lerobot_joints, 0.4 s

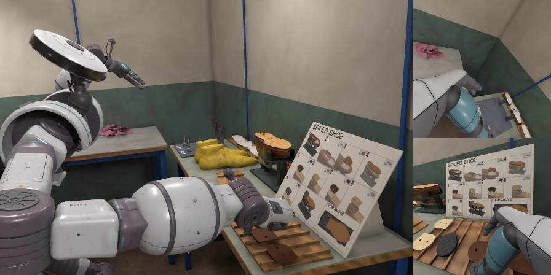R joints 83 85 -58 111 113 -35 16, 671 -365 47, -6 64 -77, 100 10 0, 48, tips 21 11 153, 21 105 155, 9 54 92. L joints -30 55 118 127 86 -92 106, 359 664 395, 77 -28 -58, -11 -94 31, 119, tips 21 14 152, 30 -130 154, 6 -130 154. Torso joints 294. Base. Camera 383 -1265 531, 15 96 -23, 98 -17 -6
{"right_j1.pos": 83.3, "right_j2.pos": 85.4, "right_j3.pos": -57.6, "right_j4.pos": 110.8, "right_j5.pos": 113.0, "right_j6.pos": -35.4, "right_j7.pos": 16.2, "right_grip.pos": 40, "right_thumb_x.pos": 21.4, "right_thumb_y.pos": 11.1, "right_thumb_z.pos": 153.2, "right_index_x.pos": 21.5, "right_index_y.pos": 104.8, "right_index_z.pos": 154.6, "right_middle_x.pos": 8.8, "right_middle_y.pos": 54.0, "right_middle_z.pos": 92.5, "left_j1.pos": -30.1, "left_j2.pos": 55.4, "left_j3.pos": 118.3, "left_j4.pos": 127.3, "left_j5.pos": 85.9, "left_j6.pos": -92.3, "left_j7.pos": 105.9, "left_grip.pos": 100, "left_thumb_x.pos": 21.4, "left_thumb_y.pos": 13.5, "left_thumb_z.pos": 151.9, "left_index_x.pos": 29.9, "left_index_y.pos": -129.6, "left_index_z.pos": 153.6, "left_middle_x.pos": 5.8, "left_middle_y.pos": -130.1, "left_middle_z.pos": 154.5, "t1.pos": 294.2, "forward.pos": 0.0, "left.pos": 0.0, "turn_left.pos": 0.0}

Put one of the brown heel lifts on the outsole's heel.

{"right_j1.pos": 82.3, "right_j2.pos": 85.0, "right_j3.pos": -57.9, "right_j4.pos": 110.3, "right_j5.pos": 113.6, "right_j6.pos": -34.6, "right_j7.pos": 15.0, "right_grip.pos": 41, "right_thumb_x.pos": 21.5, "right_thumb_y.pos": 10.4, "right_thumb_z.pos": 153.2, "right_index_x.pos": 21.5, "right_index_y.pos": 105.3, "right_index_z.pos": 154.6, "right_middle_x.pos": 8.8, "right_middle_y.pos": 54.0, "right_middle_z.pos": 92.3, "left_j1.pos": -30.1, "left_j2.pos": 55.4, "left_j3.pos": 118.3, "left_j4.pos": 127.2, "left_j5.pos": 85.9, "left_j6.pos": -92.3, "left_j7.pos": 105.8, "left_grip.pos": 100, "left_thumb_x.pos": 21.3, "left_thumb_y.pos": 13.5, "left_thumb_z.pos": 151.9, "left_index_x.pos": 29.9, "left_index_y.pos": -129.6, "left_index_z.pos": 153.6, "left_middle_x.pos": 5.7, "left_middle_y.pos": -130.1, "left_middle_z.pos": 154.5, "t1.pos": 294.3, "forward.pos": 0.1, "left.pos": -0.1, "turn_left.pos": 0.0}
